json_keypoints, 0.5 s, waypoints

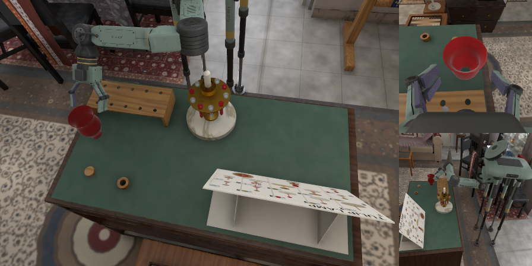R 779 -171 131, 70 9 -71, 12 -99 0, 105. Base. Camera 1121 472 920, -41 -25 -88, -37 93 -9
{"arm": {"points": [695.1, -182.0, 216.0, 771.6, -109.4, 131.2, 786.6, -233.4, 130.6]}, "base": [0.0, 0.0, 0.000]}

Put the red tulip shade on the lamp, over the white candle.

{"arm": {"points": [739.9, -175.6, 169.3, 816.7, -103.3, 84.6, 831.5, -227.3, 84.3]}}
